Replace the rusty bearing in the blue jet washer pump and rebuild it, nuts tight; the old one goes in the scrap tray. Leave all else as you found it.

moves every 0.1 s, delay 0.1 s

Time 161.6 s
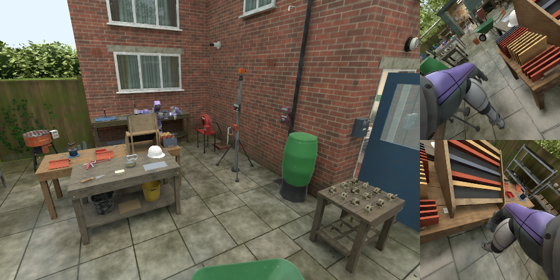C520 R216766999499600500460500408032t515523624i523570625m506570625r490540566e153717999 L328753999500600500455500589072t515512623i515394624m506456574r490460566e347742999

B500541501
B499539501
B499539501
B500538501
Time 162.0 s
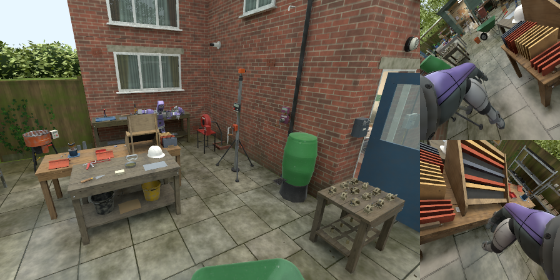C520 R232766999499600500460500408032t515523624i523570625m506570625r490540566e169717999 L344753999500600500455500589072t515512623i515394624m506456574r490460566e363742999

B500538501
B500538501
B500538501
B500536501
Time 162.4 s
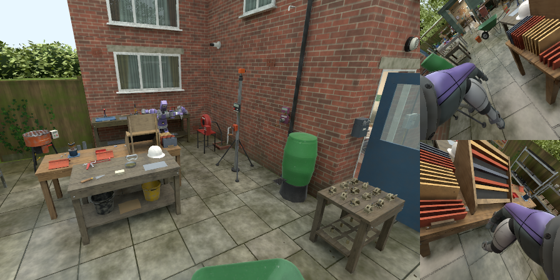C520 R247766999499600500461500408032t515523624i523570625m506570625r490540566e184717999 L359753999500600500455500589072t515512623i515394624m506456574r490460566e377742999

B500535501
B500536501
B499535500
B499534500
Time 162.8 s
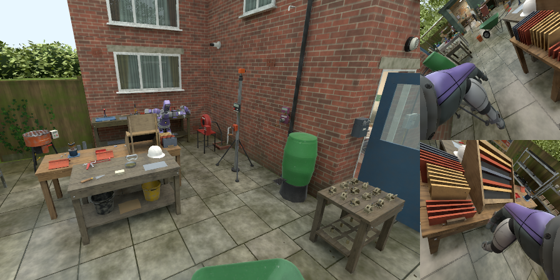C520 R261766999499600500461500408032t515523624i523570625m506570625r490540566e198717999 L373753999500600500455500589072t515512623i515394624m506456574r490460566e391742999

B500533501
B500533501
B500533501
B500532501
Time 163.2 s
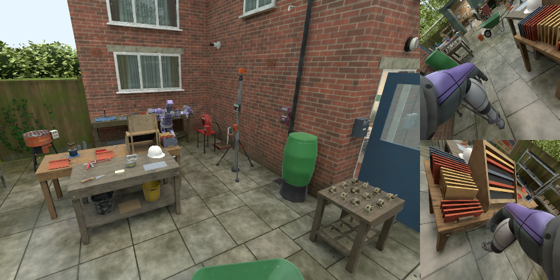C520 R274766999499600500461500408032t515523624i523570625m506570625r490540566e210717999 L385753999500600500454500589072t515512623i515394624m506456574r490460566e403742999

B500531501
B500530500
B500529500
B499529501
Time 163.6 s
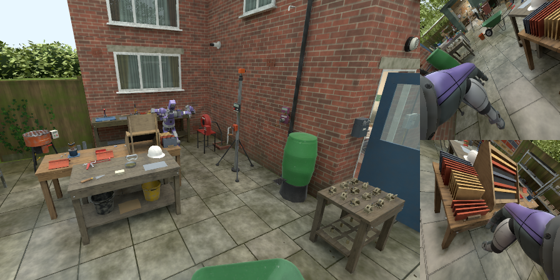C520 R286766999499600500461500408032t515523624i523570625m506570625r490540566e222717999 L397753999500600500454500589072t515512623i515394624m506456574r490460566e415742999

B499528501
B500527501
B500526500
B500526500
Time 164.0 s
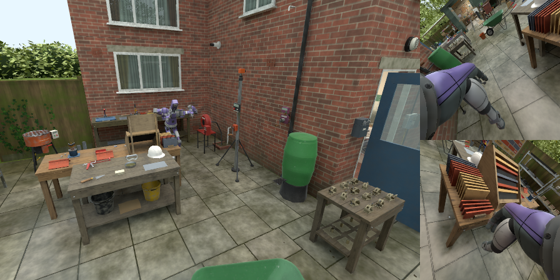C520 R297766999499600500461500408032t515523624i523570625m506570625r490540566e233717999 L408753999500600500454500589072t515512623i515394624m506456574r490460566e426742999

B500525501
B500523501
B500522501
B500522500
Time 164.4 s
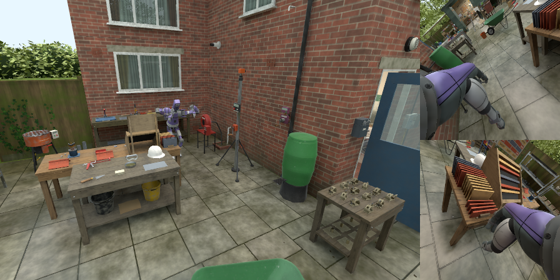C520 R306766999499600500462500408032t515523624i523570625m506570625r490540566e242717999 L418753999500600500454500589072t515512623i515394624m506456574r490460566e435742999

B500522500
B500521500
B500520501
B500519501
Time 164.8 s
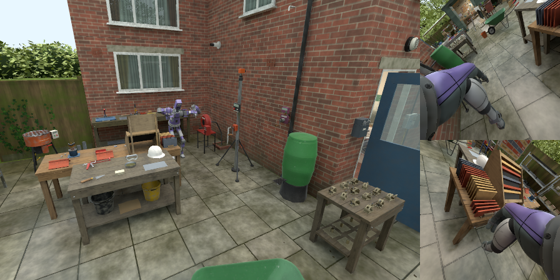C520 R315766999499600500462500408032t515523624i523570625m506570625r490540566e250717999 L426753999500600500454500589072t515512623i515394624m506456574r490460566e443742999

B500517500
B499516500
B499516500
B500515501
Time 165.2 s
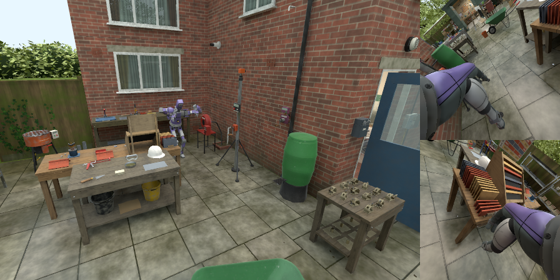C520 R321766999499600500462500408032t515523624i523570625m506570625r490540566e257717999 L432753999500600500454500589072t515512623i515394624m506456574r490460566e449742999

B500514500
B500512500
B500511500
B500511501
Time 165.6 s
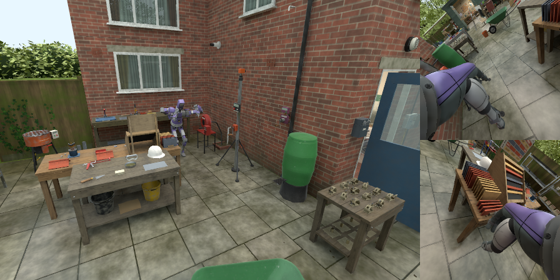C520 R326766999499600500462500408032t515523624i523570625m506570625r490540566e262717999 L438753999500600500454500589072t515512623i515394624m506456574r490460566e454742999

B500510500
B500509500
B500508500
B500506500
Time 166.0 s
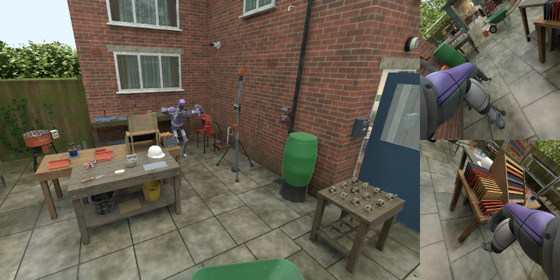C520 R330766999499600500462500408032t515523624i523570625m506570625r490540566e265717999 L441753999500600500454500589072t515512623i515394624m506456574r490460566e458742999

B500505500
B500505500
B500504500
hold
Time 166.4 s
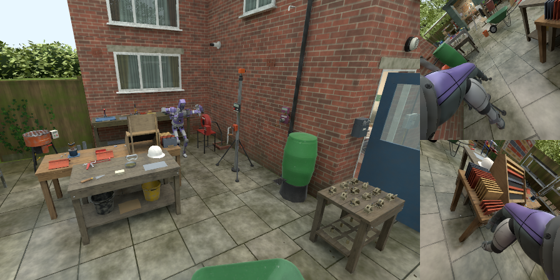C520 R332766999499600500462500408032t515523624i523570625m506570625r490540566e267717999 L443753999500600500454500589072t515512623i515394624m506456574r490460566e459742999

B500501500
hold
hold
hold
